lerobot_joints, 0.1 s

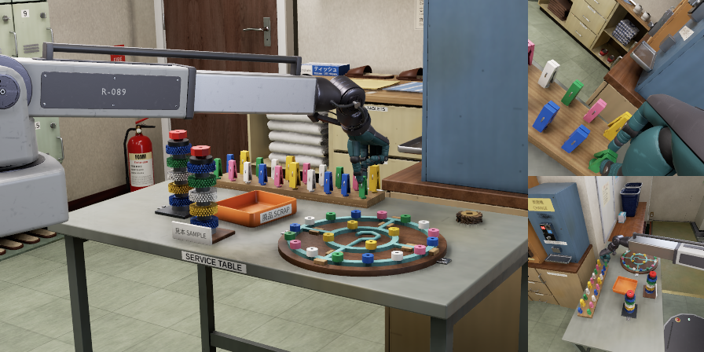R joints 7 83 259 19 -50 -32, 878 -47 72, 0 0 -100, 96 29 0, 0, tips 15 34 123, 16 58 121, 6 36 87, -9 32 78, -18 32 70. Torso joints 666. Base. Camera -477 -1365 542, 61 75 -24, 77 -63 -3
{"j1.pos": 7.4, "j2.pos": 82.7, "j3.pos": 258.6, "j4.pos": 19.2, "j5.pos": -49.9, "j6.pos": -32.3, "grip.pos": 0, "thumb_x.pos": 14.5, "thumb_y.pos": 33.5, "thumb_z.pos": 122.7, "index_x.pos": 16.4, "index_y.pos": 57.6, "index_z.pos": 121.4, "middle_x.pos": 6.3, "middle_y.pos": 35.9, "middle_z.pos": 86.9, "ring_x.pos": -8.5, "ring_y.pos": 31.6, "ring_z.pos": 77.9, "little_x.pos": -18.2, "little_y.pos": 32.1, "little_z.pos": 70.0, "t1.pos": 665.9, "forward.pos": 0.0, "left.pos": 0.0, "turn_left.pos": 0.0}

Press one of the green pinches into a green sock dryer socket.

{"j1.pos": 7.5, "j2.pos": 81.9, "j3.pos": 259.7, "j4.pos": 19.4, "j5.pos": -49.1, "j6.pos": -32.7, "grip.pos": 0, "thumb_x.pos": 16.6, "thumb_y.pos": 46.5, "thumb_z.pos": 117.7, "index_x.pos": 18.4, "index_y.pos": 44.6, "index_z.pos": 117.4, "middle_x.pos": 6.3, "middle_y.pos": 35.9, "middle_z.pos": 84.9, "ring_x.pos": -8.5, "ring_y.pos": 30.6, "ring_z.pos": 75.9, "little_x.pos": -17.2, "little_y.pos": 32.0, "little_z.pos": 69.0, "t1.pos": 665.8, "forward.pos": 0.0, "left.pos": 0.0, "turn_left.pos": 0.0}
